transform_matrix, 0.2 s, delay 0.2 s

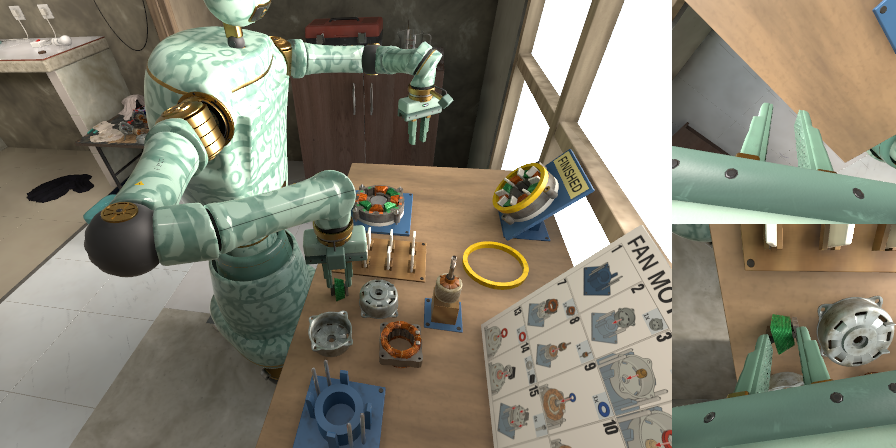R 403 -352 50, 0 0 -100, 97 24 0, 26. L 532 161 100, 0 0 -100, -82 -57 0, 24. Base. Camera 534 -807 593, -20 74 -64, 98 21 -7
right matrix: -0.239 0.971 0.004 0.403 0.971 0.239 -0.003 -0.352 -0.004 0.003 -1.000 0.050; gripper: 0.026
left matrix: 0.569 -0.822 0.003 0.532 -0.822 -0.569 0.001 0.161 0.001 -0.003 -1.000 0.100; gripper: 0.024
base: 0.000 0.000 0.000

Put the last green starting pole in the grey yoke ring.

right matrix: -0.238 0.971 0.005 0.403 0.971 0.238 -0.003 -0.353 -0.005 0.005 -1.000 0.045; gripper: 0.000
left matrix: 0.569 -0.822 0.004 0.532 -0.822 -0.569 0.001 0.161 0.002 -0.003 -1.000 0.100
